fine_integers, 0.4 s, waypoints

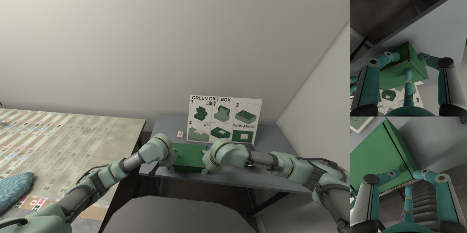R 436 -120 81, 30 7 -95, -83 -48 -29, 38, tips 0 -30 147, 20 8 142, -25 15 147. L 438 71 74, 29 -9 -95, 4 100 -8, 43, tips 0 30 147, 26 -15 146, -26 -14 146. Base. Head 6 41. Camera 105 8 681, 75 8 -66, 10 -99 0
43565,-11972,8078,-25134,14697,-3322,3794,0,-2991,14671,2008,799,14233,-2534,1488,14657,43844,7079,7391,441,28411,-1254,4314,0,2978,14692,2578,-1488,14625,-2551,-1414,14603,0,0,0,1002,7202

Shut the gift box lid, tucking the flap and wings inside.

43743,-11902,8005,-25103,14685,-3267,5134,0,-3058,14700,3399,2208,14947,-2574,1525,14669,44052,7154,7656,446,28425,-1243,4312,0,3001,14699,2532,-1474,14707,-2512,-1468,14684,24,7,-1,1009,7200
